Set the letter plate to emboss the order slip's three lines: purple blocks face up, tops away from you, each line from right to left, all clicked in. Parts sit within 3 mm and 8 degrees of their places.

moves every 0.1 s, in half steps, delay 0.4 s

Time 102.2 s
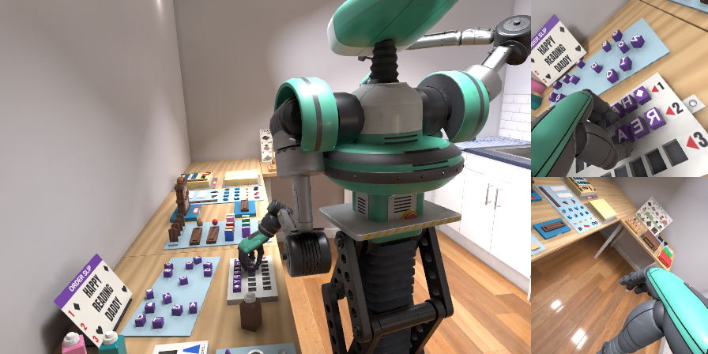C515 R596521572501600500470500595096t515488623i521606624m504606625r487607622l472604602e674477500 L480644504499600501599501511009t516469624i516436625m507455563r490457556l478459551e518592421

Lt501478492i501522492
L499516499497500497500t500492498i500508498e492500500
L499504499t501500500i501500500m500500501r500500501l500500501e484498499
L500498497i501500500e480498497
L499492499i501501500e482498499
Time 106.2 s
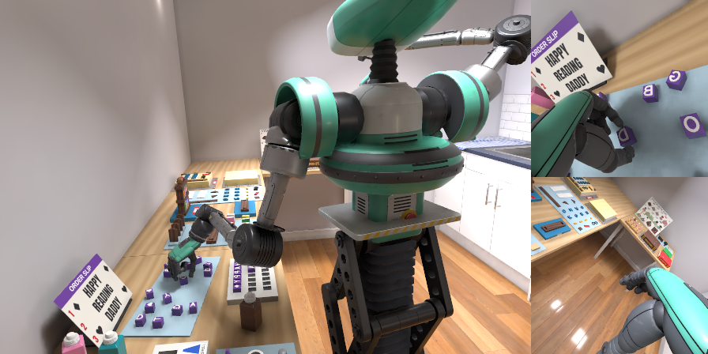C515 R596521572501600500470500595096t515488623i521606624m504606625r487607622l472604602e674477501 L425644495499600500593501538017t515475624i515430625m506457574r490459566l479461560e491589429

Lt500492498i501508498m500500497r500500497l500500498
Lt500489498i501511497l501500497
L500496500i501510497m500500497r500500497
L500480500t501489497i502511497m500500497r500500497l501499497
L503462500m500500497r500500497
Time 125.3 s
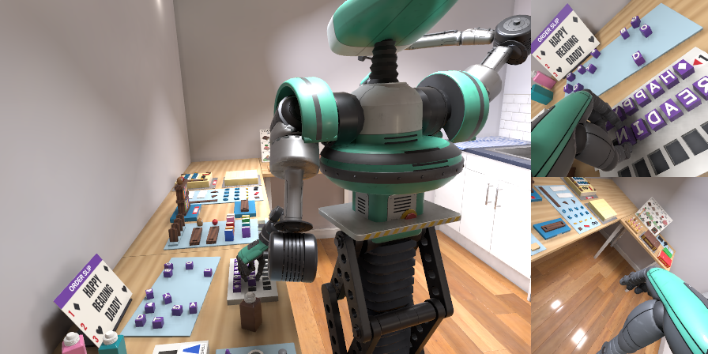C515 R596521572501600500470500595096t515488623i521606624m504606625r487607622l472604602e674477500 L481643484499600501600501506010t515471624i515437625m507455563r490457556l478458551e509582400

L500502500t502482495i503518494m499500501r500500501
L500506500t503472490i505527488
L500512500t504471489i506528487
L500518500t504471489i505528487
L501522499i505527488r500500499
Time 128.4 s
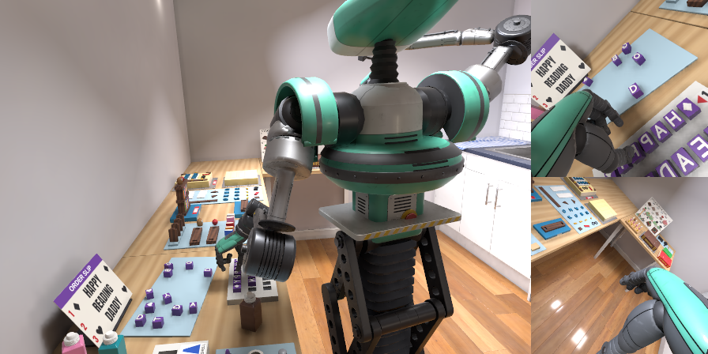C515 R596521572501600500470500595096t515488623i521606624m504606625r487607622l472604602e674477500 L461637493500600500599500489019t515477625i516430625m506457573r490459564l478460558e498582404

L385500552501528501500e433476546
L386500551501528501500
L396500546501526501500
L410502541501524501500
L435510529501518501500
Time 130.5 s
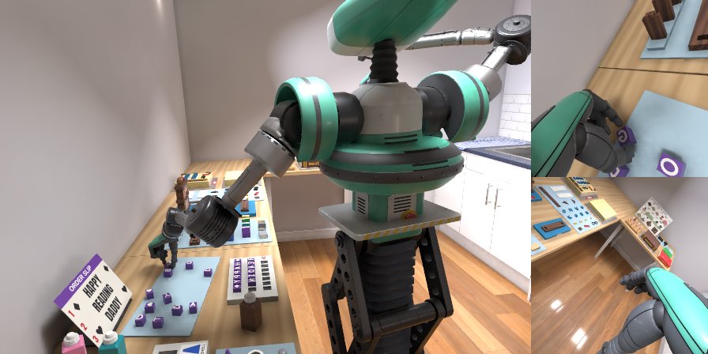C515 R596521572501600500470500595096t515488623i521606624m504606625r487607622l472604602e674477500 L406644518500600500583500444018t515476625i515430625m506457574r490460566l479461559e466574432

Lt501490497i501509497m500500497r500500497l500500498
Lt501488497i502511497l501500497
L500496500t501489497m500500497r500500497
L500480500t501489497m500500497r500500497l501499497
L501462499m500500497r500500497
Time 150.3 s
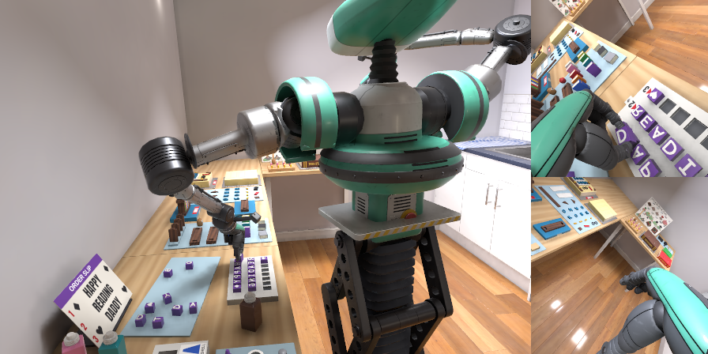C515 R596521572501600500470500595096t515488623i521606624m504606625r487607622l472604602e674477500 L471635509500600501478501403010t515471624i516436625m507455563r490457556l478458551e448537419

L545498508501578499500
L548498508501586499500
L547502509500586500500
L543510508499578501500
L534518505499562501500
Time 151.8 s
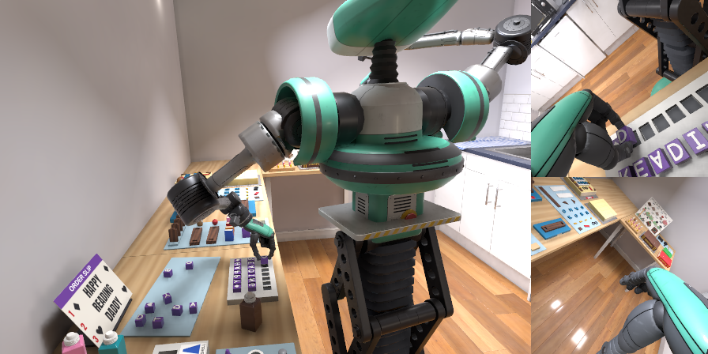C515 R596521572501600500470500595096t515488623i521606624m504606625r487607622l472604602e674477500 L491639512500600501400500494010t516471624i516437625m507455563r490457556l478458551e455562437

L500510500
L500510500
hold
hold
hold
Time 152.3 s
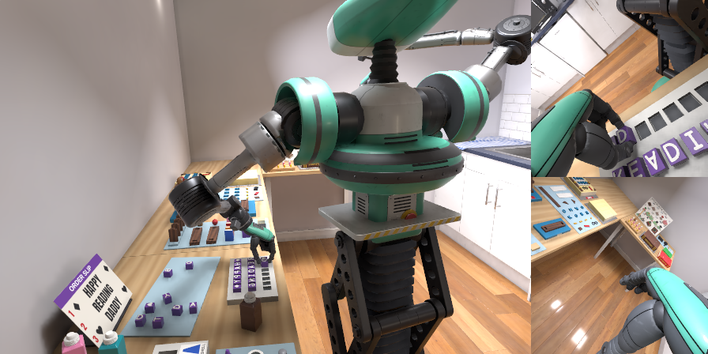C515 R596521572501600500470500595096t515488623i521606624m504606625r487607622l472604602e674477500 L491643512500600500400500492010t516471625i516437625m507455563r490457556l478458551e456564437

L500502500t501483494i502517494
L500506500t502478492i503522492
L500512500t502478492i503522491
L500516500t502475491i504525490
L499522499i505525490
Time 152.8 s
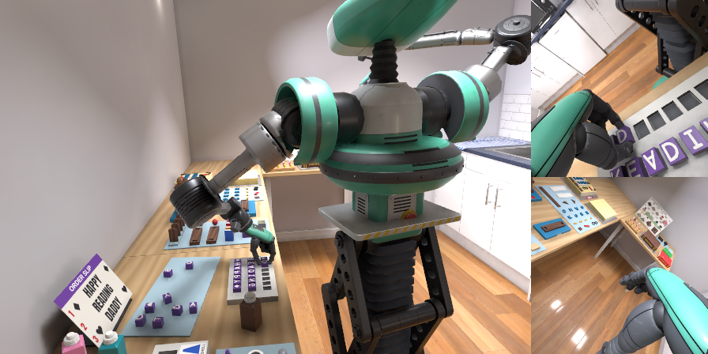C515 R596521572501600500470500595096t515488623i521606624m504606625r487607622l472604602e674477500 L491644512500600501400500492010t516471625i516437625m507455563r490457556l478458551e456564438

L499524499t503473490i505526490
Lt502472490i505527489
Lt500478493i501521492
L500512497t500492498i502507498
L500500497t501500500i502500500
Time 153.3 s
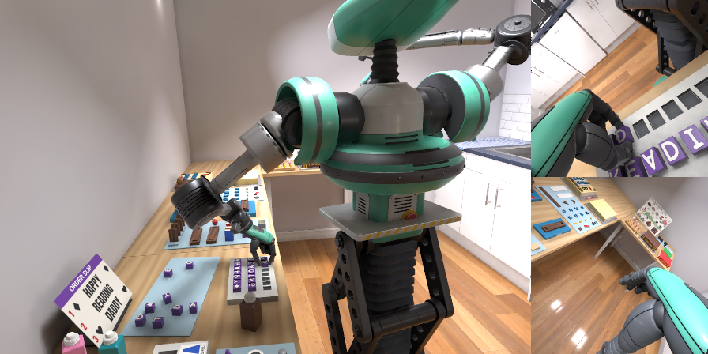C515 R596521572501600500470500595096t515488623i521606624m504606625r487607622l472604602e674477500 L491645512500600501400500492009t517470624i518438625m507455563r490457556l478458551e457565438

L499494499t501499500
L499490499
Li501502500
hold
L501496499i501504499
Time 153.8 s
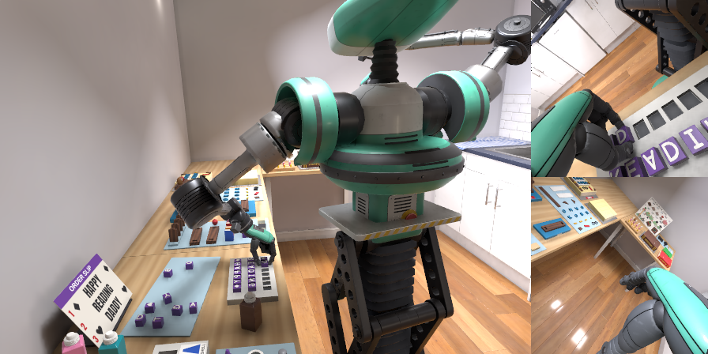C515 R596521572501600500470500595096t515488623i521606624m504606625r487607622l472604602e674477500 L491644512499600501400499492011t516472624i516436625m507455563r490457556l478458551e457564438

Lt500497499
Lt501500499i501501499
L500496500t501503499i501497500
L500490500
L500480500t500503500i500497500
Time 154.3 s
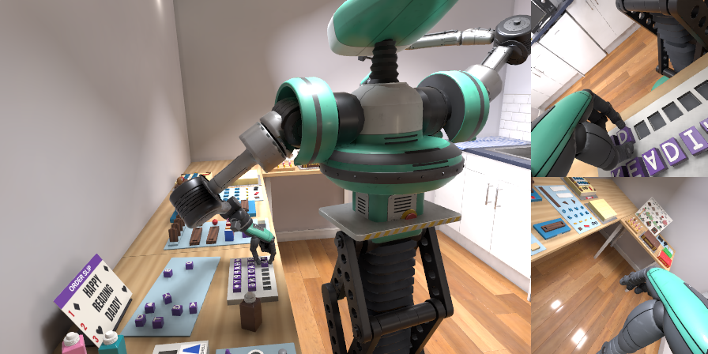C515 R596521572501600500470500595096t515488623i521606624m504606625r487607622l472604602e674477500 L491643512500600501400500492012t517472624i518436625m507455563r490457556l478458551e456564437

L499472499500498500500t499502500i499498500m500501504r500500503l500500502
L494472494499488501500t498502501i497498500m500501506r500501504l500501503
L490478490499474501500i497498500r500502507l501502506
L481488482500454500500m499500506
L476498473500436500500m499500506r500500504l500500503
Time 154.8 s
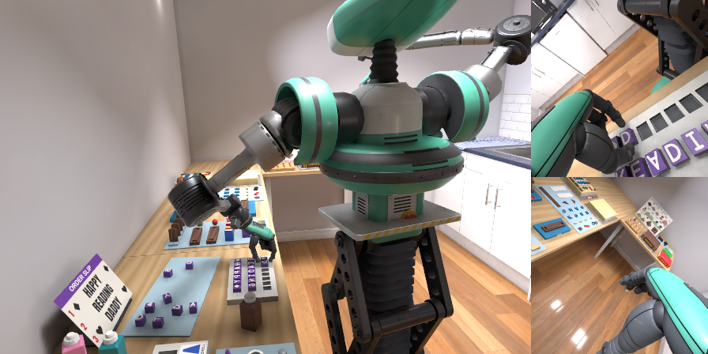C515 R596521572501600500470500595096t515488623i521606624m504606625r487607622l472604602e674477500 L491640512499600501400500492016t517475624i519433625m507455563r490457556l478458551e456563437

L470502465500420500500m500500502r500500502l500500502
L467500465500414500500m500500502r500500502l500500502
L474498472500430500500m500500502l501501502
L481500482500450500500m500500502l500500501
L486500486500460500500r500500501l500500501
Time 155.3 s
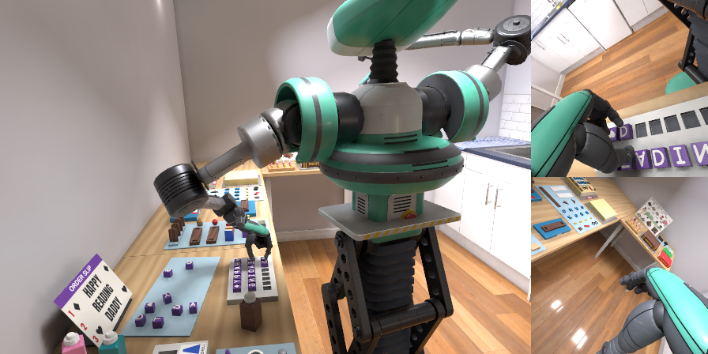C515 R596521572501600500470500595096t515488623i521606624m504606625r487607622l472604602e674477501 L487637508499600500411499455019t515477625i516430625m506456572r490459564l478460557e451554428

L486500486500462500500
L487500485500462500500
L487500485500464500500
L489500486500466500500
L487500487499468501500
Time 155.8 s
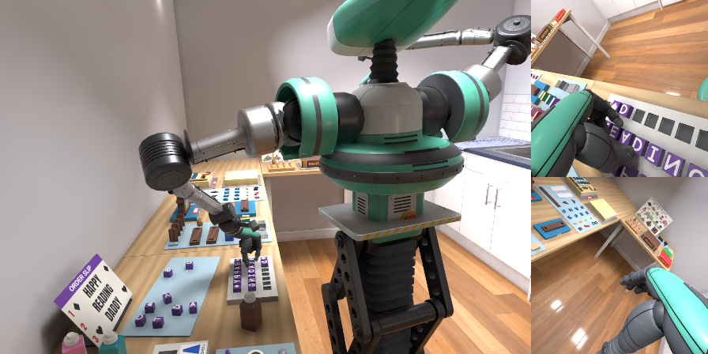C515 R596521572501600500470500595096t515488623i521606624m504606625r487607622l472604602e674477500 L481637501499600499446499416019t515477625i516430625m506456574r490459566l478461559e446536422

L486500489499468501500
L487498490501466501500
L486500486501460501500
L481498479500442500500
L473498471500424500500
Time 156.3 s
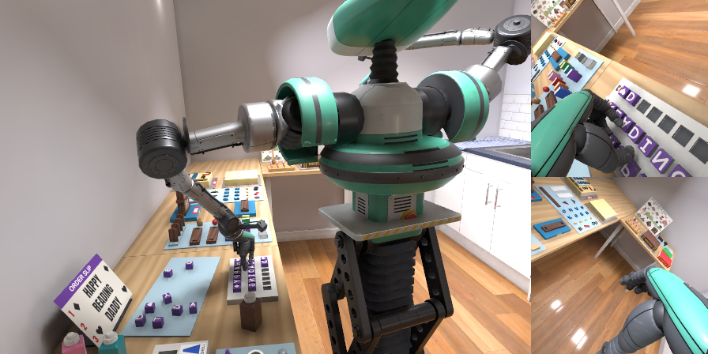C515 R596521572501600500470500595096t515488623i521606624m504606625r487607622l472604602e674477500 L478637497500600498476498403019t515477625i516430625m506456574r490459566l478461560e445528422

L469498466501412501500
L466500464500408503500
L467500462499406501500
L467500462499406501500
L467500462499406501500
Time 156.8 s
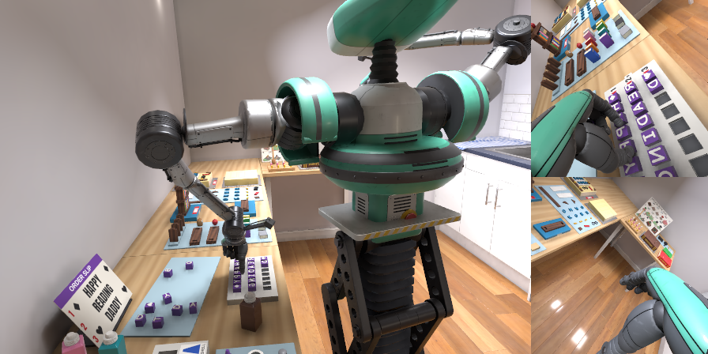C515 R596521572501600500470500595096t515488623i521606624m504606625r487607622l472604602e674477500 L473637492500600499523499403019t515477625i516430625m506456574r490459566l478461560e444524424

L467502462499406501500e524560462
L468502461497406500500
L467502459497404500500
L467500462499406501500
L467500462499406501500
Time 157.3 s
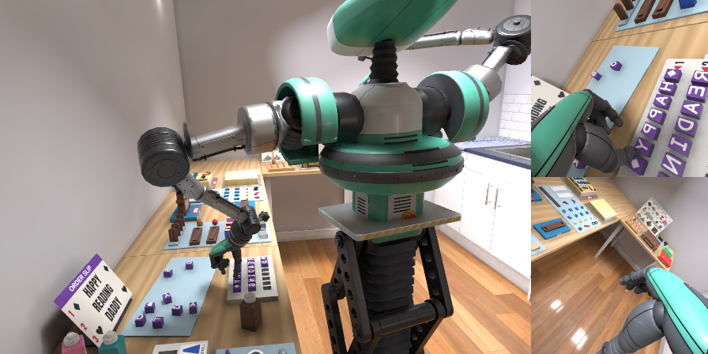C515 R596521572501600500470500595096t515488623i521606624m504606625r487607622l472604602e674477500 L463636482500600500592500460019t515477625i516430625m506456574r490459566l478461560e448535417

L468502464497406500500
L470502462499406499500e531552488
L468502464500406500500e530548493
L468500464499406501500e531546494
L468500464500406500500e527538498
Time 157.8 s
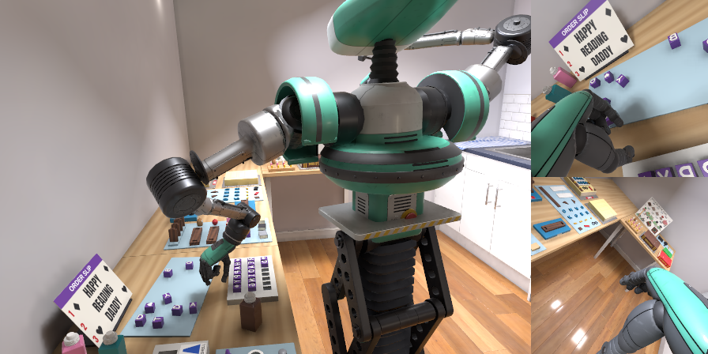C515 R596521572501600500470500595096t515488623i521606624m504606625r487607622l472604602e674477501 L455636473499600500594501535019t515477625i516430625m506456574r490459566l478461560e454547412

L467500465500408500500e524532498
L470500468499418501500e524532501
L474502472499430501500e524530501
L481512479500448500500
L489520486500464500500
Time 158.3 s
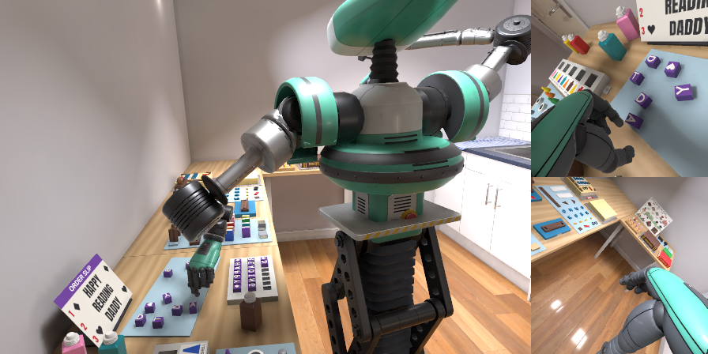C515 R596521572501600500470500595096t515488623i521606624m504606625r487607622l472604602e674477500 L446637463499600500535500594019t515477625i516430625m506456574r490459566l478461560e461559409

L496516493500482500500
hold
hold
hold
L499510501
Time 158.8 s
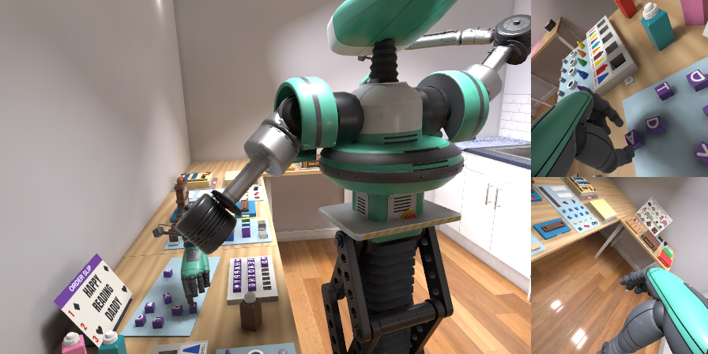C515 R596521572501600500470500595096t515488623i521606624m504606625r487607622l472604602e674477501 L441639458499600500485500599019t515477625i516430625m506456574r490459566l478461560e467566410

L499520504
L499524504501502501500
L499522501t500497500i500502500
L500514500t500494500i500508500
Li500509500
Lt500495500i500505500
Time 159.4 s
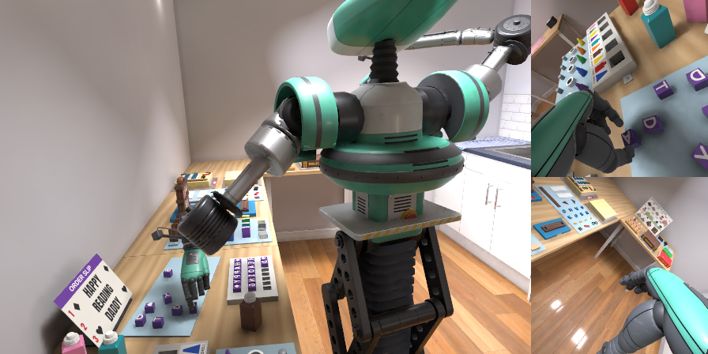C515 R596521572501600500470500595096t515488623i521606624m504606625r487607622l472604602e674477501 L440642458499600500485500599019t515477625i516430625m506456574r490459566l478461560e468567411

Lt500499500i500501500
Lt500494498i500504498r500500499l500500499
Lt500490497i501509497m500500497r500500497l500500497
Lt500488497i501511497l501500497
L500496500i502511497m500500497r500500497
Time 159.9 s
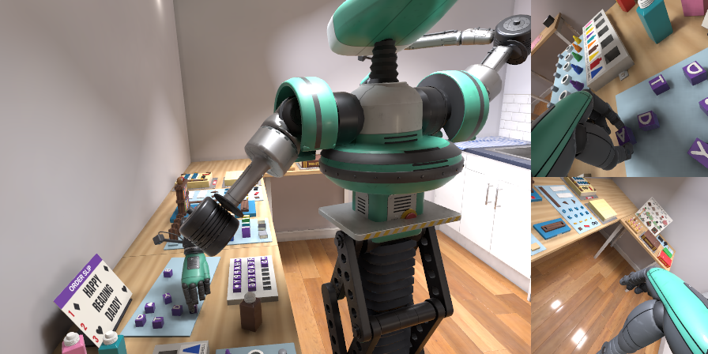C515 R596521572501600500470500595096t515488623i521606624m504606625r487607622l472604602e674477501 L440645458499600501486499599012t516472625i515436626m506456574r490459566l478461560e468568412

L500480500m500500497r500500497l501499498
L499462499500502500500m500500497l501499498
L499456499500514500500m500500497r500500497l500500498
L499460499503532500500t501489497m500500497r500500497l500500498
L501472499506558500500
L501482499510578498500m500500497r500499497l500499498
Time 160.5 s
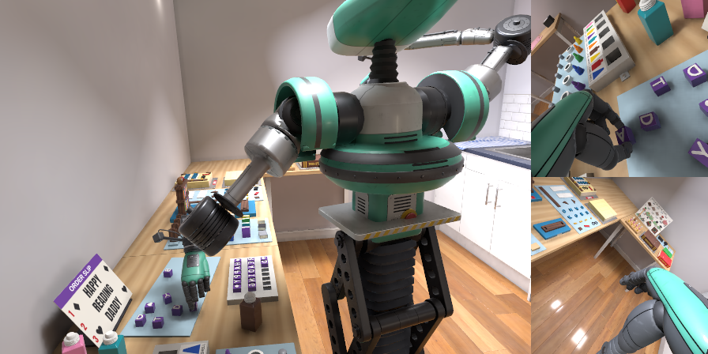C515 R596521572501600500470500595096t515488623i521606624m504606625r487607622l472604602e674477501 L440641458499600501486499599010t515471624i516437625m506456569r490459561l479460555e468567410

L501490499510596496500
L501498501511606494500m500500497l500499498e497432449
L503500503510608493500e533464437
L503500506510606493500t502490497m500499498r499499499e567494429
L503500506507602493500e584510431
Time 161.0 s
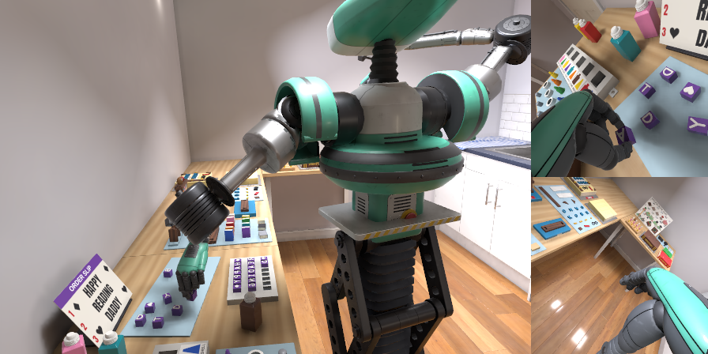C515 R596521572501600500470500595096t515488623i521606624m504606625r487607622l472604602e674477501 L440635458501600506532494595010t515471624i516437625m507456566r490459558l479459553e465558403

L504500507506600494500e586512441
L506498508503596494500e573506454
L506500508501594493500e556502468
L506500511501592493500e538498478
L509502511500590494500e523498488
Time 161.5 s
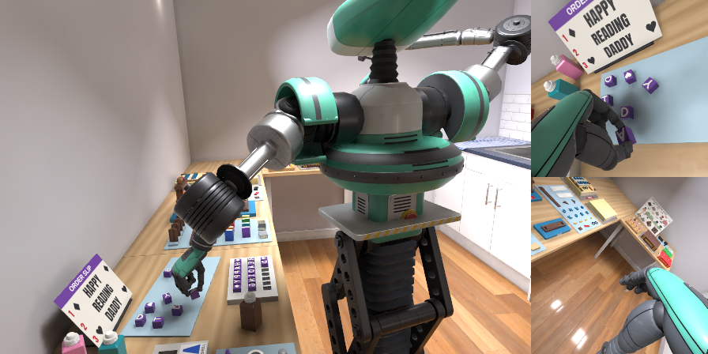C515 R596521572501600500470500595096t515488623i521606624m504606625r487607622l472604602e674477501 L442635460515599505595484527010t516471624i516437625m507455563r490458556l478459551e474550388

L510502513500586494500e510500496
L513500515499584496500e501504501
L513500515500582497500e497510506
L516500515499580499500e499518510
L517500517499576499500e499526513
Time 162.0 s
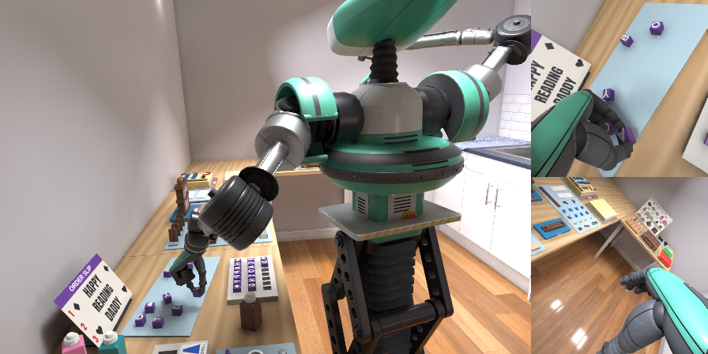C515 R596521572501600500470500595096t515488623i521606624m504606625r487607622l472604602e674477500 L445635462518598488578478442010t516471624i516437625m507455563r490458556l478459551e486550380

L520498517497574500500e499530518
L521500518497572500500e500534520
L521498518500570500500e503538525
L521500518500566500500e495530523
L523500520500564500500e475510520
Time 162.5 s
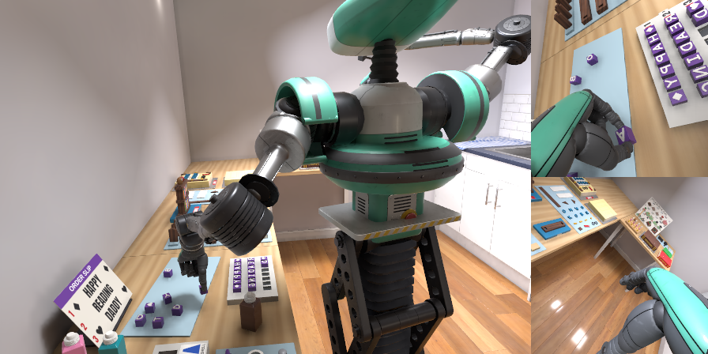C515 R596521572501600500470500595096t515488623i521606624m504606625r487607622l472604602e674477500 L448635465508597477528476407010t516471624i516437625m507455563r490458556l478459551e486553382

L524500521500560500500
L524498521500558500500
L526500520500554500500
L526500520501552499500
L526500522503548497500
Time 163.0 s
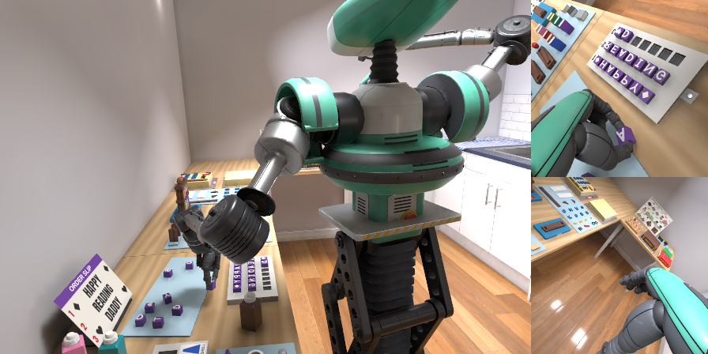C515 R596521572501600500470500595096t515488623i521606624m504606625r487607622l472604602e674477500 L453634470493597476470475408010t516471624i516437625m507455563r490458556l478459551e484560388

L527498524503546497500
L529498525503544497500
L529498525503540497500
L530500527504538496500
L530500527504536496500
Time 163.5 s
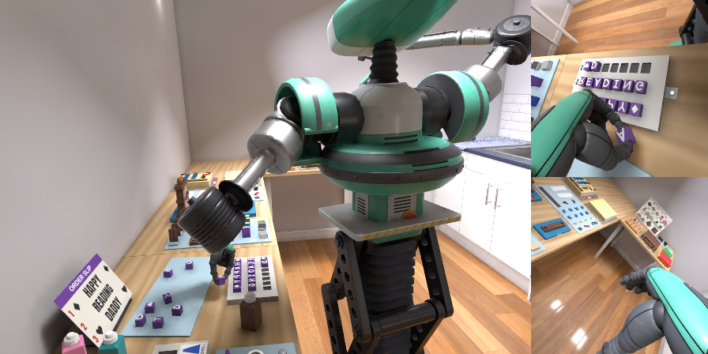C515 R596521572501600500470500595096t515488623i521606624m504606625r487607622l472604602e674477500 L460635477483597483428476435010t516471624i516437625m507455563r490458556l478459551e471558395

L531500528503532494500
L531498528503530494500
L533498529503528494500
L534498531503524491500
L534498534503522491500
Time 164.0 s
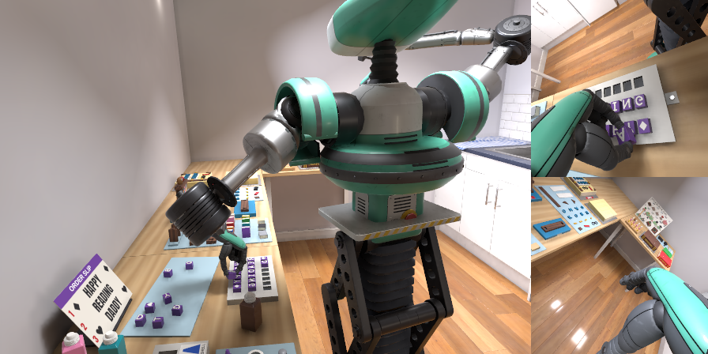C515 R596521572501600500470500595096t515488623i521606624m504606625r487607622l472604602e674477500 L468635483481598492411479460010t516471624i516437625m507455563r490458556l478459551e466558401

L533500532503518491500
L520500520500512494500
L507498507500504497500
hold
hold
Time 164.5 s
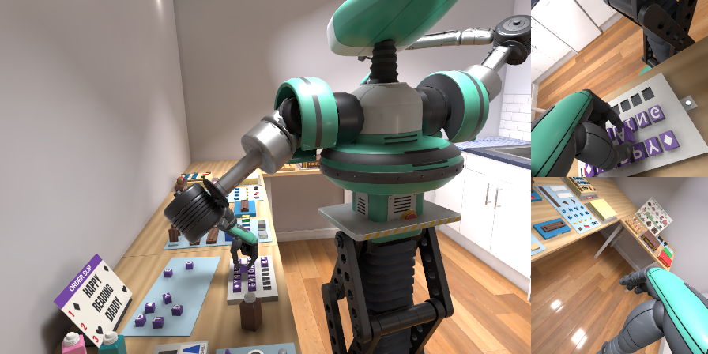C515 R596521572501600500470500595096t515488623i521606624m504606625r487607622l472604602e674477500 L476634492486599498403485482010t516471624i516437625m507455563r490458556l478459551e461561411

L516500515501506496500
L531500531503510491500
L539500538501510490500
L539500538501510490500
L536506535501506490500
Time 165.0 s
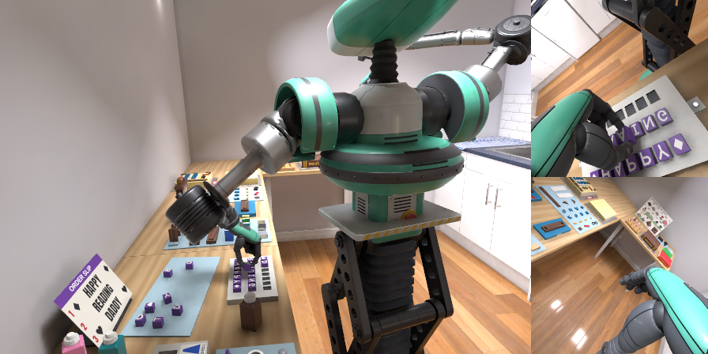C515 R596521572501600500470500595096t515488623i521606624m504606625r487607622l472604602e674477500 L478634493488599498402487485010t516471624i516437625m507455563r490458556l478459551e461562414

L531514528501504490500
L524520521501502493500
L516522515501500496500
L507516507
hold
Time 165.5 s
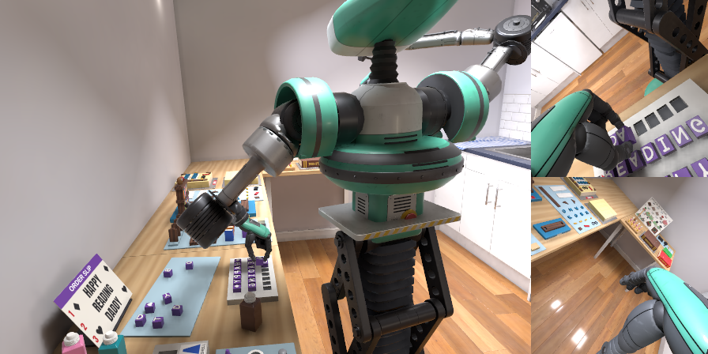C515 R596521572501600500470500595096t515488623i521606624m504606625r487607622l472604602e674477500 L489636503497600500400497493010t516471624i516437625m507455563r490458556l478459551e465571424

L500500500
hold
L500500500
L501506499500504500500
L501514499500506500500
L500516500500506500500
L500514500
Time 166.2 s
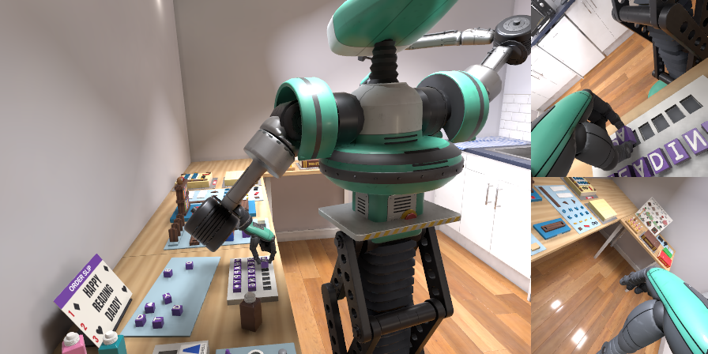C515 R596521572501600500470500595096t515488623i521606624m504606625r487607622l472604602e674477500 L491639505499600500400499493010t516471624i516437625m507455563r490458556l478459551e466573426

L500510500
L500510500
hold
hold
hold
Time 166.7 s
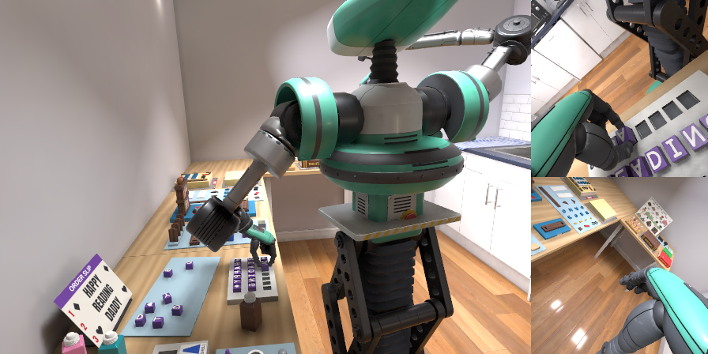C515 R596521572501600500470500595096t515488623i521606624m504606625r487607622l472604602e674477500 L491642505499600500400499497010t516471624i516437625m507455563r490458556l478459551e467574428

L500502500t501482495i503518494m500500501
L501506499t502473490i505527488
L501512499t502472489i505528487r500499500
L500516500i505528488
L499520499i505527489m500500499
L499524499t502471489i505527488
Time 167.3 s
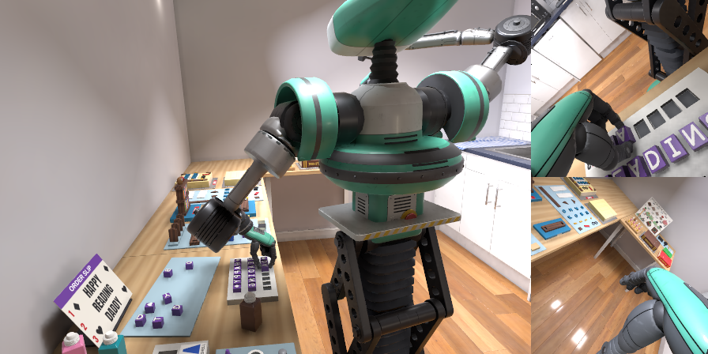C515 R596521572501600500470500595096t515488623i521606624m504606625r487607622l472604602e674477500 L491644505499600500400499497010t516471624i516437625m507455563r490458556l478459551e467575428

hold
Lt501478492i503521492r500500499
L500512497t500492498i500507498r500500499
L500500497t499500500i500499500r500500501
L499494499t500499500i501500500r500500501
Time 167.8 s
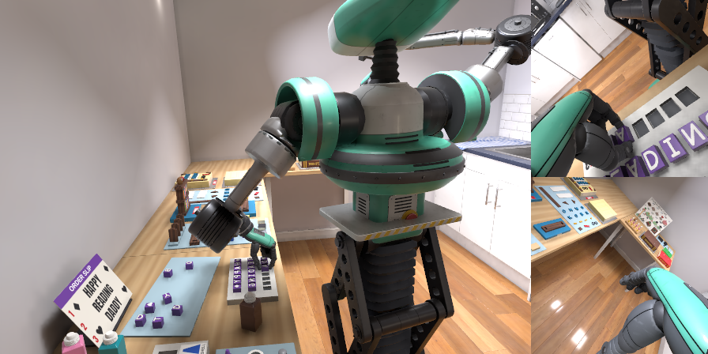C515 R596521571501600500470500595096t515488623i521606624m504606625r487607622l472604602e674477500 L492645505499600501400499497009t516470624i516438625m507455563r490457557l478459551e468575428

L500490500i500501500
L500490500i500502500
Lt500496500i500501500m499501511r500502509l501502508
Lt500492498i501506498m500501509r500502506l501502506
Lm500500504r500501502l500501502
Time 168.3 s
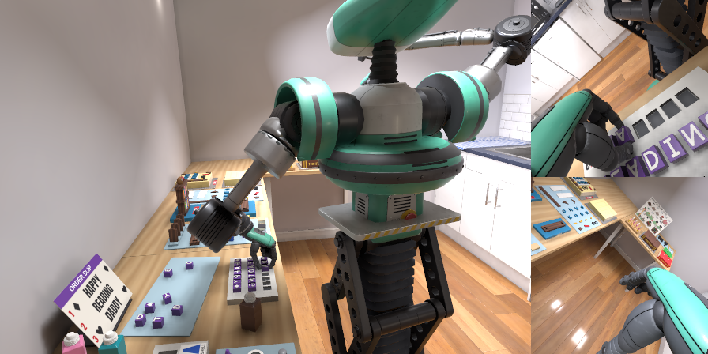C515 R595521572501600500470500595096t515488623i521606624m504606625r487607622l472604602e674477500 L491644505499600500400499497012t516472624i516436625m507455562r490457557l478459551e468575428

Lt500495499i500504499m500500498r500500498l500500498
L500496500t500499500i500501500m500500498
L500490500t500501500i500499500m500501499
L500480500t500502500i500498500r500500501
L499472499500498500500t500503500i500497500l500500501
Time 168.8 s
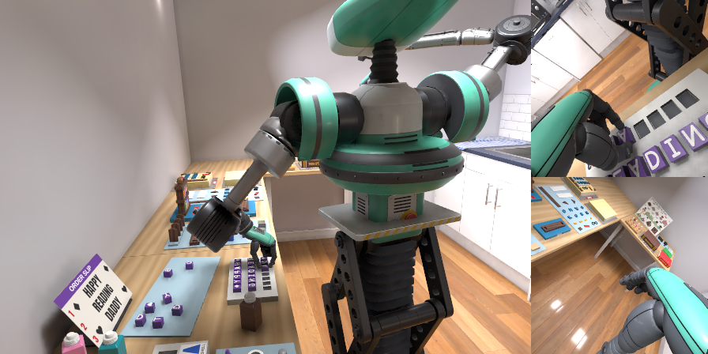C515 R596521572501600500470500595096t515488623i521606624m504606625r487607622l472604602e674477500 L491643505499600500400499497010t515471624i516436625m507456570r490459562l479460556e467575428

L487472490500492500500t500505500i500495500m500500502r500500502l500500502
L472478481500486500500m500500504r500500502
L450488465499474499500m500500505r500500502l500500502
L432496453499464499500r500500502
L416500440500456500500r500500502l500500502e502458421
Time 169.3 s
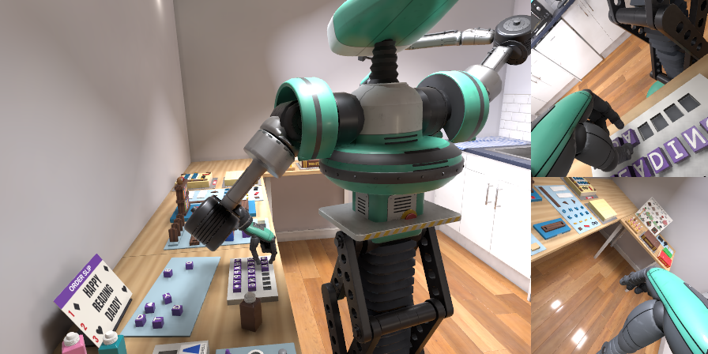C515 R596521572501600500470500595096t515488623i521606624m504606625r487607622l472604602e674477500 L490638504499600501400499494014t515474624i516433625m507457568r490459562l478461556e465572426

L406502433500450500500m500499501e515462419
L403502430500448500500r500500501e525470423
L402500432499448501500m500500501l501500501e532480433
L402500432499450501500e538488444
L402500432499450501500e536492454
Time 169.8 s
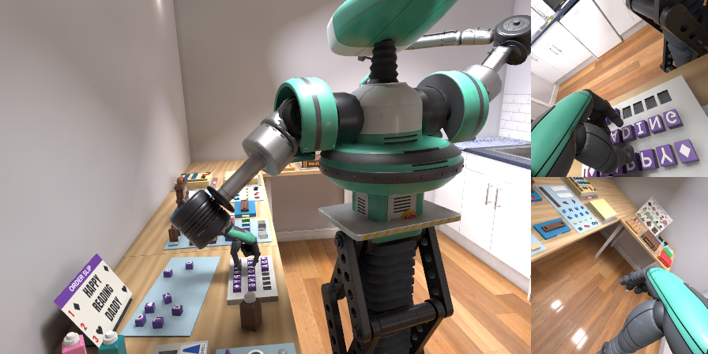C515 R595521572501600500470500595096t515488623i521606624m504606625r487607622l472604602e674477500 L475637494500600500406500467018t515477624i516430625m507457573r490459565l478461558e464565413

L402502432499448501500e534494463
L402504432499448501500
L402502432500448500500
L404500432500450500500
L404500432499450501500
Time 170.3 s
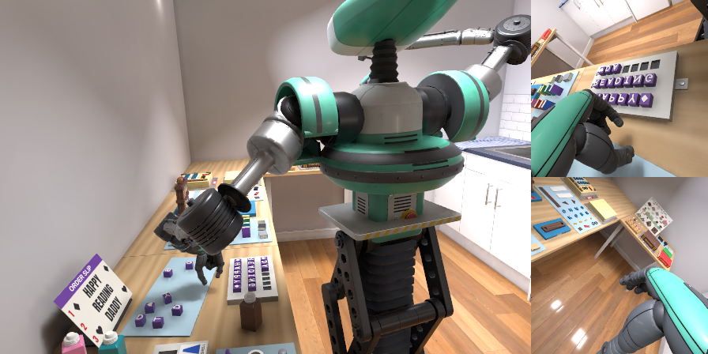C515 R596521572501600500470500595096t515488623i521606624m504606625r487607622l472604602e674477500 L449636476500600500431500428018t515477624i516430625m507457574r490459566l479461559e472560397

L405502435499450501500
L412502442499452501500e496498501
L424502448500460500500
L444512462499470501500
L464520476499480501500
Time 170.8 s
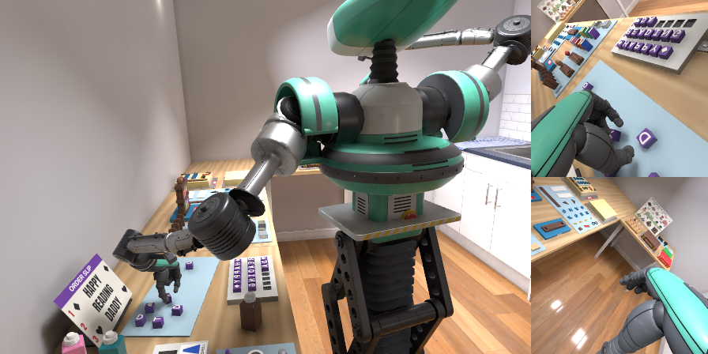C515 R596521572501600500470500595096t515488623i521606624m504606625r487607622l472604602e674477500 L423637458500600500471500404018t515477624i516430625m507457574r490459566l479461559e478560392

L483516489
hold
hold
hold
hold
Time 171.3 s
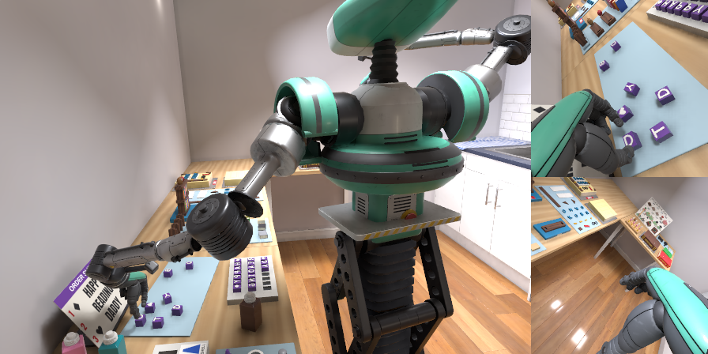C515 R596521572501600500470500595096t515488623i521606624m504606625r487607622l472604602e674477500 L407639447500600500500500400018t515477624i516430625m507457574r490459566l479461559e476561394

L500512500
L500522500
L500526500
L500522500t500498500
L500514500t500492500i500506500
Lt500498500i500503500
